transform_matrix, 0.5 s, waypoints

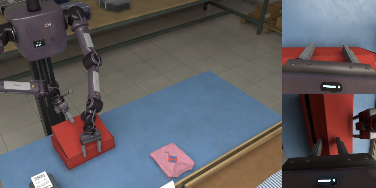R 398 -19 159, 52 21 -83, 85 0 53, 40. L 610 -2 71, 26 -14 -95, -3 -99 14, 78. Base. Camera 1748 -429 1350, -67 45 -60, 56 83 -1
right matrix: -0.114 0.846 0.520 0.398 0.977 0.000 0.213 -0.019 0.180 0.533 -0.827 0.159; gripper: 0.040
left matrix: 0.965 -0.033 0.262 0.610 0.005 -0.990 -0.144 -0.002 0.264 0.141 -0.954 0.071; gripper: 0.078
base: 0.000 0.000 0.000

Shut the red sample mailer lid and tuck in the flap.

right matrix: -0.120 0.803 0.584 0.395 0.979 -0.002 0.204 -0.019 0.165 0.596 -0.786 0.145; gripper: 0.039
left matrix: 0.966 -0.041 0.255 0.608 -0.004 -0.990 -0.142 -0.001 0.258 0.136 -0.956 0.068
